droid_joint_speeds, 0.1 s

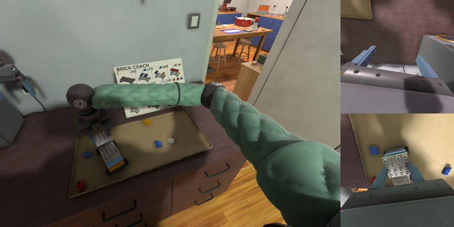R joints 76 10 -82 107 -103 98 68, 598 198 118, 0 0 -100, 45 -89 0, 56. L joints 80 66 -67 96 -93 104 -151, 775 520 261, 0 0 -100, 0 100 0, 110. Torso joints 640. Camera 146 -11 607, 73 -16 -66, -21 -98 1

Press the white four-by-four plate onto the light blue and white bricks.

[-0.03, 0.01, -0.03, 0.02, -0.04, -0.02, 0.01, 0.58, 0.00, 0.00, 0.00, 0.00, 0.00, 0.00, 0.00, 0.00, 0.000]
